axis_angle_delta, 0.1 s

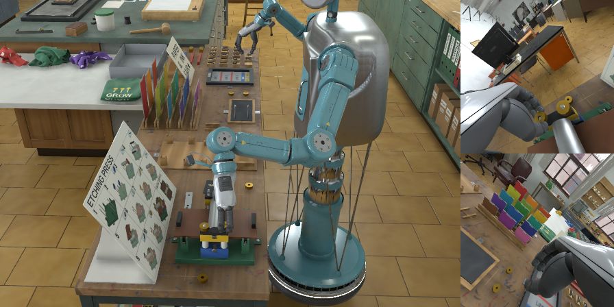R 345 -421 210, 0 0 -100, 100 0 0, 27, tips 14 26 124, 21 68 125, 4 68 125. L 395 677 126, 0 0 -100, 24 -97 0, 17, tips 16 -32 124, 24 -64 125, 6 -64 125. Base. Camera 340 1636 949, 3 -85 -53, -100 -4 0

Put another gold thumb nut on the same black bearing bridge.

right position: 0.0 0.0 0.0; gripper: 2.7; thumb: 0.0 0.0 0.0; index: 0.0 0.0 0.0; middle: 0.0 0.0 0.0
left position: 0.0 0.0 -0.1; rotation: 0.00 0.00 -1.00 10.0; gripper: 0.2; thumb: 0.2 -2.1 -0.7; index: -0.2 1.2 -0.4; middle: 0.0 1.1 -0.4
base: 0.0 0.0 0.0
